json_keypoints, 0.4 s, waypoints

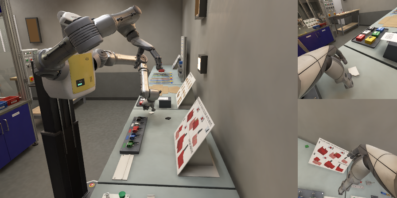R 541 -23 1334, 0 0 -100, 100 0 0, 104, tips 9 -10 133, 25 112 135, 7 113 135, -11 113 131. L 368 505 886, 11 39 -91, 96 -28 0, 21, tips 15 -25 122, 17 -77 124, 6 -47 80, -11 -43 72. Base. Camera 878 -979 1475, -31 90 -30, 95 32 -3
{"right": {"points": [541.1, -23.1, 1454.3, 479.0, -23.3, 1334.5, 602.7, -23.3, 1334.2], "thumb": [8.8, -10.0, 133.1], "index": [24.9, 112.2, 134.9], "middle": [6.5, 112.7, 135.3], "ring": [-11.4, 113.1, 131.4]}, "left": {"points": [354.0, 458.6, 995.5, 387.4, 499.6, 885.8, 347.9, 511.2, 885.8], "thumb": [15.5, -24.7, 121.8], "index": [17.3, -76.6, 123.7], "middle": [6.4, -47.4, 80.2], "ring": [-10.8, -43.2, 71.6]}, "base": [0.0, 0.0, 0.000]}

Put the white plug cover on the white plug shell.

{"right": {"points": [541.1, -22.9, 1454.3, 479.0, -23.0, 1334.4, 602.7, -23.0, 1334.2]}, "left": {"points": [353.9, 464.0, 969.6, 387.4, 504.5, 859.9, 348.3, 516.5, 860.0], "thumb": [16.1, -24.6, 121.8]}}
